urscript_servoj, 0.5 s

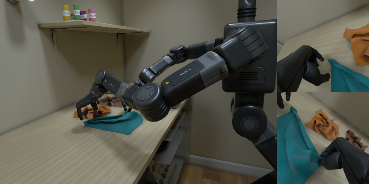R joints 83 22 -105 90 41 -59 90, 545 -27 824, 0 11 -99, 100 1 0, 0, tips 15 38 125, 17 52 126, 7 45 63, -10 43 56, -22 42 51. L joints 57 25 -51 73 26 -72 60, 650 187 852, 5 -14 -99, -94 -35 0, 26, tips 15 -18 124, 15 -76 125, 6 -43 74, -10 -41 64, -21 -39 59. Torso joints 295. Base. Camera 84 926 1191, 37 -90 -24, -93 -38 -2
servoj([1.4432, 0.3833, -1.8390, 1.5766, 0.7186, -1.0242, 1.5721]) # right
rq_move(255) # right
set_thumb([0.015, 0.038, 0.125]) # right
set_index([0.017, 0.052, 0.126]) # right
set_middle([0.007, 0.045, 0.063]) # right
set_ring([-0.010, 0.043, 0.056]) # right
set_little([-0.022, 0.042, 0.051]) # right
servoj([0.9945, 0.4331, -0.8959, 1.2770, 0.4575, -1.2496, 1.0458]) # left
rq_move(185) # left
set_thumb([0.015, -0.018, 0.124]) # left
set_index([0.015, -0.076, 0.125]) # left
set_middle([0.006, -0.043, 0.074]) # left
set_ring([-0.010, -0.041, 0.064]) # left
set_little([-0.021, -0.039, 0.059]) # left
set_torso([0.295])
set_base([0.000, 0.000, 0.0000])

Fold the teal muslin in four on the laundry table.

servoj([1.4421, 0.3829, -1.8394, 1.5750, 0.7182, -1.0231, 1.5718]) # right
set_thumb([0.019, 0.071, 0.111]) # right
set_index([0.023, 0.020, 0.109]) # right
set_middle([0.007, 0.044, 0.063]) # right
set_little([-0.021, 0.041, 0.052]) # right
servoj([0.9251, 0.6134, -0.8725, 1.5581, 0.6657, -1.2150, 0.8646]) # left
rq_move(184) # left
set_ring([-0.010, -0.041, 0.066]) # left
set_little([-0.021, -0.040, 0.059]) # left
set_base([0.000, 0.000, -0.0001])
